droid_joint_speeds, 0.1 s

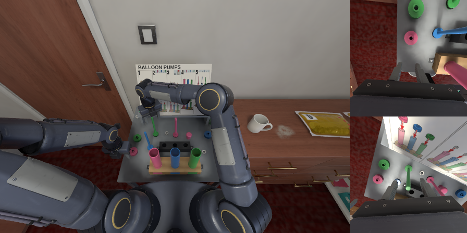R joints -29 62 20 64 -34 73 26, 490 130 171, 0 0 -100, 50 -87 0, 61. L joints -3 10 -12 136 -32 35 17, 293 260 123, 0 0 -100, 0 -100 0, 36. Torso joints 516. Base. Camera 49 1 744, 63 0 -78, 0 -100 0

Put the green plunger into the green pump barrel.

[0.00, 0.01, -0.01, 0.01, 0.00, -0.02, 0.00, 0.44, 0.00, 0.00, 0.00, 0.00, 0.00, 0.00, 0.00, 0.67, 0.000, 0.000, 0.000, 0.00]
